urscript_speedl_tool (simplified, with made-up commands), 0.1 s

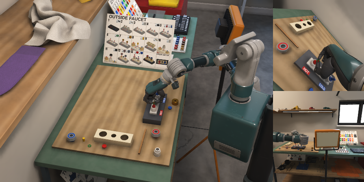R 82 1057 1292, 1 100 1, -100 1 -5, 3, tips 17 33 106, 18 58 108, 7 43 72, -10 40 64, -22 39 58. Base. Camera 1152, 0 60 80, 100 0 0

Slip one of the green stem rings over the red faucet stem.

speedl(in_tool([0.004, 0.003, 0.015, 0.00, 0.00, 0.00]), a=5)
rq_move(251)
set_thumb([0.000, 0.000, 0.000])
set_index([0.000, 0.000, 0.000])
set_middle([0.000, 0.000, 0.000])
set_ring([0.000, 0.000, 0.000])
set_little([0.000, 0.000, 0.000])
set_base([0.000, 0.000, 0.00])
